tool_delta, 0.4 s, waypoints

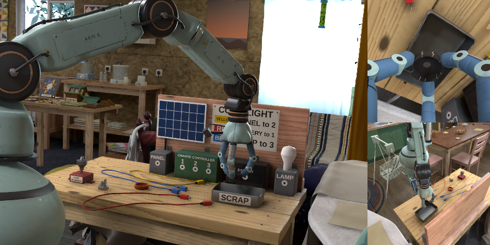R 167 341 1341, 0 100 -1, 32 1 95, 38, tips 0 -29 146, 22 12 145, -23 13 146. Base. Camera 431, 1 15 99, 100 -6 0

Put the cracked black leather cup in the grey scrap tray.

R491515522500500500485t500508497i492495496m508493497 B500500500
